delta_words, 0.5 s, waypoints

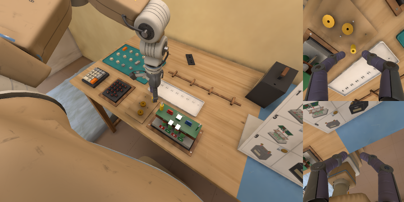R 378 301 4, 0 100 0, 42 0 -91, 25, tips 0 -21 146, 0 21 147. L 6 459 348, 0 100 0, -18 0 98, 34, tips 0 26 146, 0 -25 147. Base. Head 35 56. Camera 523, 0 83 56, 100 0 0

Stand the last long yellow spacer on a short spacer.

R right 0 tipnear 1 tipright 1 close 1t500500500i500500500 L down 20 tipaway 0 close 17t500491500i500509500 B500500500
